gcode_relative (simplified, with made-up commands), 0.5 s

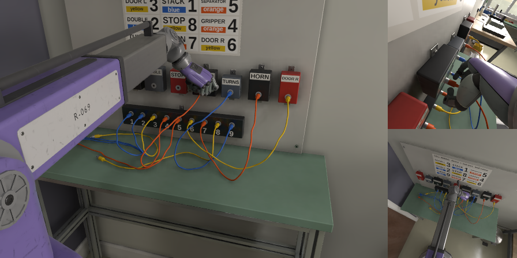R 864 174 1012, 31 18 -93, 28 -95 -9, 7, tips 17 28 105, 18 67 105, 7 33 78, -8 30 73, -18 31 64. Base. Camera -27 -363 1367, 76 49 -42, 54 -84 -1

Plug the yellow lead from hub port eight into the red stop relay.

G91 G1 X-53.7 Y-12.9 Z32.2 A-0.1 B0.1 C0.5 S6.0
M100 (middle) -0.2 1.4 4.5
M100 (ring) -0.2 1.0 2.6
M100 (little) -0.2 0.5 3.5
